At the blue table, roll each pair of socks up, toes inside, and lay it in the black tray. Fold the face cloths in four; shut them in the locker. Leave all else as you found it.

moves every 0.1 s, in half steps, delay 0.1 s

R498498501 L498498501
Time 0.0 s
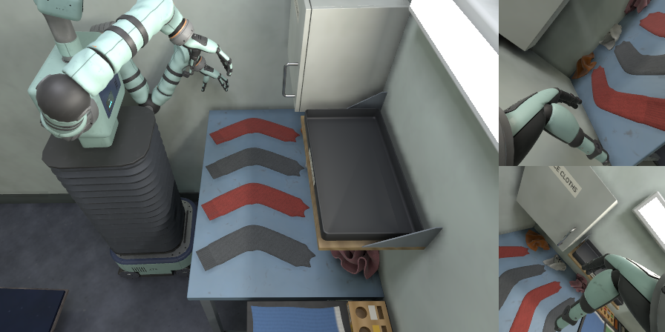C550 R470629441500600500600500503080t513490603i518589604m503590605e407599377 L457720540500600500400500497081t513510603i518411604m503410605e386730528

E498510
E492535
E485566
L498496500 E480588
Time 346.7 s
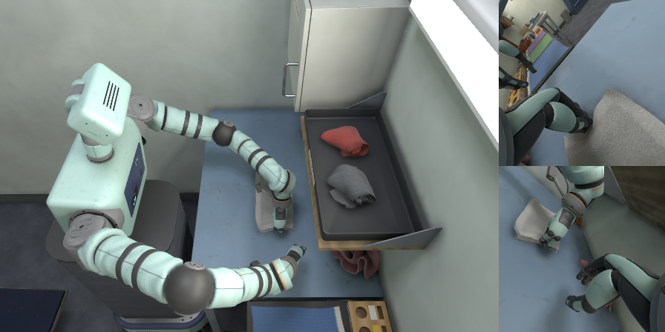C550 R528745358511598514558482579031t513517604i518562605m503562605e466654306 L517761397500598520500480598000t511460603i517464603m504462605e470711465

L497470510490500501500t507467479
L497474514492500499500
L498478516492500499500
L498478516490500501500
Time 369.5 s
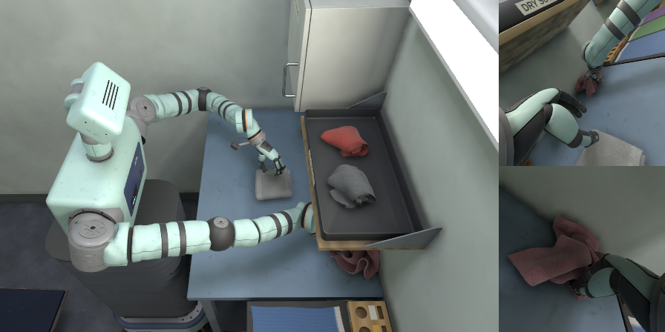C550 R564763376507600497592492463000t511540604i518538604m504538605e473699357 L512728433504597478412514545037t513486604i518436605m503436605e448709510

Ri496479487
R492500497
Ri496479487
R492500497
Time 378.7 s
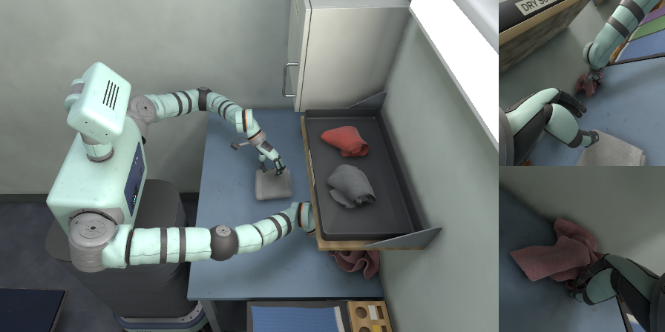C550 R562763377511599496592488463000t512529605i519542605m503540606e475697350 L512728433504597478412514545037t513486604i518436605m503436605e448709510

Rt501511497i499494498m501495498
Rt502516494i498489496m501494496
Rt502517493
R496500498
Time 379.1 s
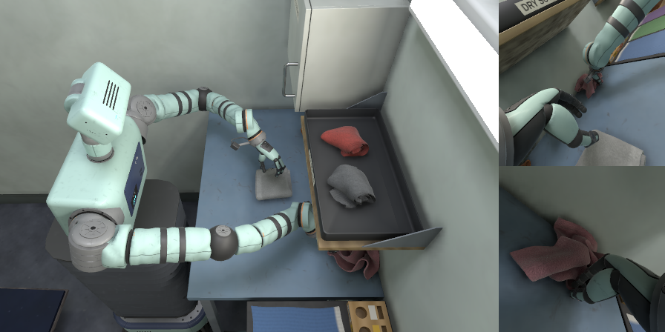C550 R562763377511599496592488463000t512530605i518542605m503538606e475697350 L512728433504597478412514545037t513486604i518436605m503436605e448709510

Rt502518494i499490496
hold
R494500497
hold
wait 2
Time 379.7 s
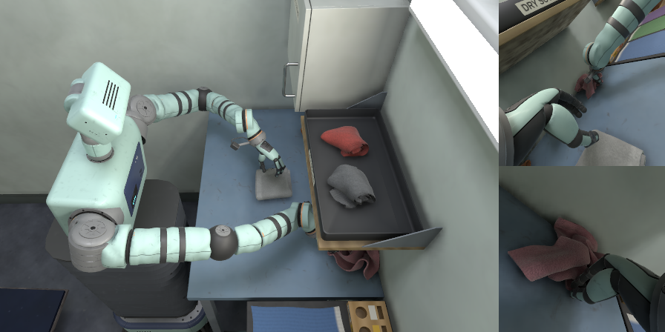C550 R562763377511599496592488463000t512530605i520540605m503538605e475697350 L512728433504597478412514545037t513486604i518436605m503436605e448709510

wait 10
R490492501498498496500
R482484502497494492500e509480467
R480480504497492492500e509474465
R478478504499492492500
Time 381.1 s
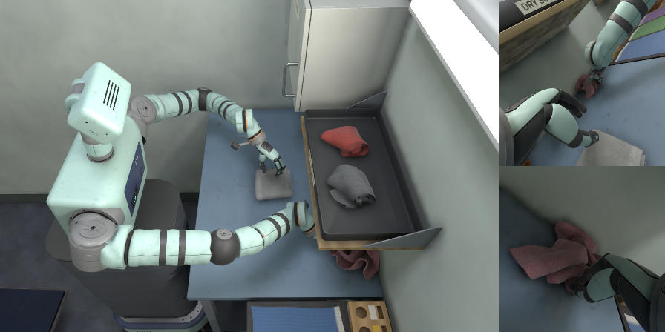C550 R560761377515599494592483466000t511535604i519538604m503537604e476695346 L512728433504597478412514545037t513486604i518436605m503436605e448709510

R476478502499490492500
R472480501497488492500
R472480499497488490500
R474480500499486490500
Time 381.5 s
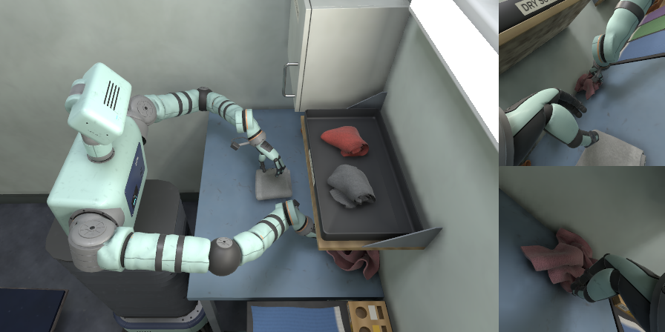C550 R555757378523597494593476474000t511535604i519537604m503537605e477690337 L512728433504597478412514545037t513486604i518436605m503436605e448709510

R474482500499486490500
R476484500497488492500
R484488500498492496500
hold
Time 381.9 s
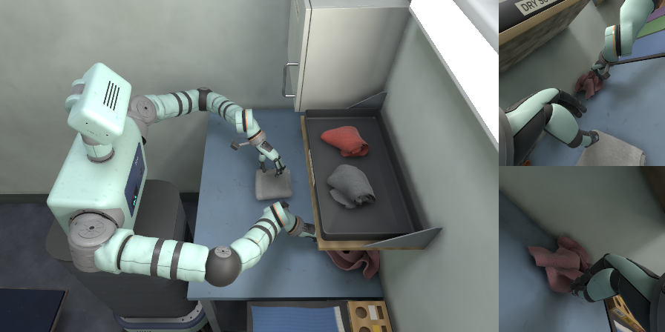C550 R551754379531595495594469483000t511535604i519537604m503538605e477687329 L512728432504597478412514545037t513486604i518436605m503436605e448709510

hold
R498498498
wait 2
R478482498500496498500 L494496499496498502500
R460466496500492498500 L490494501491496505500
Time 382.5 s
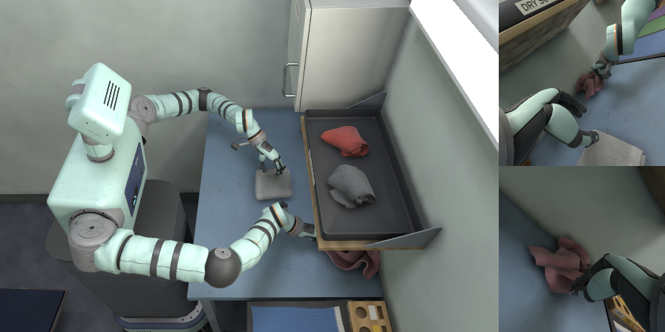C550 R551754379530595495594469483000t511535604i519537604m503538605e477686329 L512728432504597478412514545037t513486604i518436605m503436605e448709510

R454460496500490498500e495468465 L488492501491496507500
R454460498500488498500e493466467 L488492501491496507500
R454462498500488500500 L490492501491496505500
R454462498500490500500 L490494501491496505500
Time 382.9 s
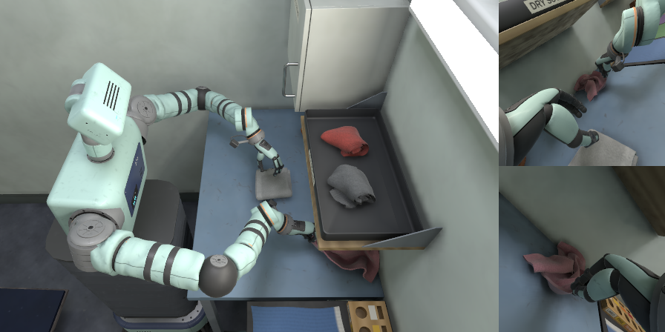C550 R542746378533594497594467491000t511535604i519537604m503538605e475680321 L510727433500596472410512541037t513486604i518436605m503436605e446709512

R456462498500490498500 L490494503491496507500
R456462498500490498500 L492492503491496507500
R454462498500490500500 L490492501491496505500
R456460496500488500500e488468477 L490494501491496505500
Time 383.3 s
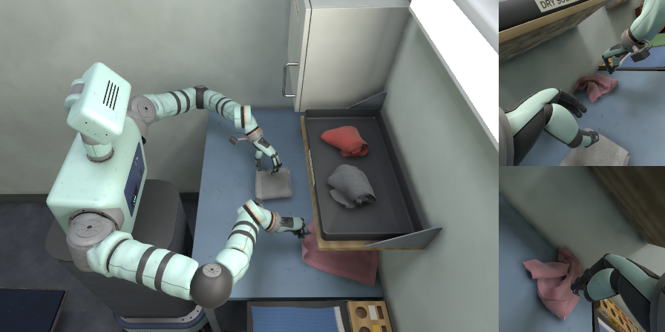C550 R532738378534594500594466498000t511537603i519536603m503538605e473674313 L509726433496594465408511538037t513486604i518436605m503436605e444709513

R460456496500488500500t502502500i499502501m500502500 L490492503491496505500
R466452499500490500500 L488490503489496505500
R470450499500492498500m500501499 L488490501489496507500
R470448497500492498500t502501499i499500500m500500499 L490490501489496507500
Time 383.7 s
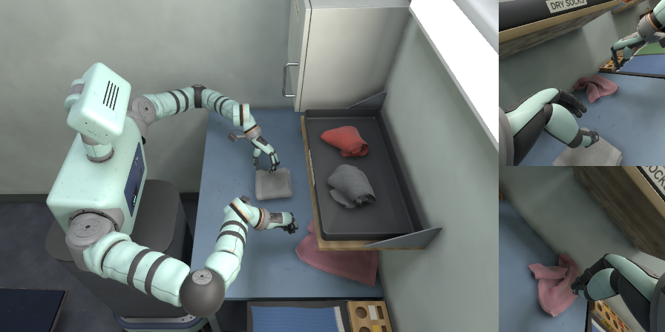C550 R524729378535594503593465506000t511536604i518539604m503541605e470667308 L506725434494591458406510534037t513486604i518436605m503436605e442709515

R470448497500492500500t502499500i500501500 L490490501489496505500
R470448497500490500500e481460484 L490490503489496505500
R468450497500490500500t502501499i501500500e481466486 L488492503489496507500
R468450497500492498500t502501499i501501500e480468480 L488492501489496507500
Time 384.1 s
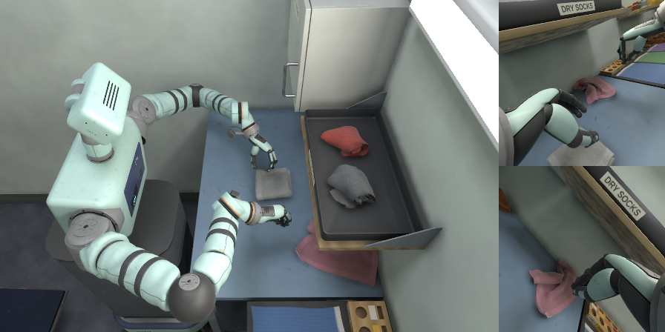C550 R518718377536593506592464512000t510536604i518539604m503541605e466660303 L504723434491587451405508530037t513486604i518436605m503436605e439709517

R470450497500492498500e479470486 L490490501489496505500
R472448497500490500500t501501499 L490490501489496505500
R470448499500490500500i500503501 L488490503489496505500
R470450499500492498500t501501500i501503501 L488490503489496505500
